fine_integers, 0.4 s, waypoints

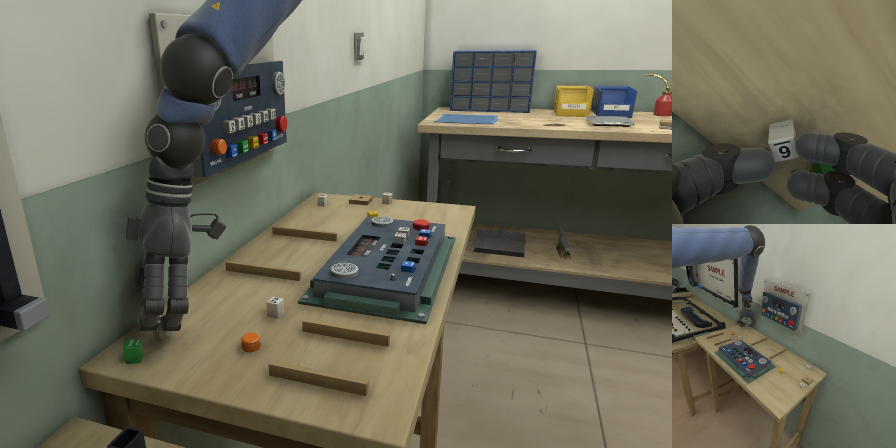R 639 -906 28, 23 -7 -97, 48 88 5, 11, tips 0 -18 158, 15 17 160, -15 13 159. Base. Camera 1023 -329 404, -78 -53 -34, -55 83 -2
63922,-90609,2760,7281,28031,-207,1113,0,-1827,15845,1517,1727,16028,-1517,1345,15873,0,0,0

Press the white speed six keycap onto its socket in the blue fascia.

60577,-88845,7799,8691,27760,-242,0,0,-1599,15655,1517,1385,15909,-1517,1314,15855,3,2,5
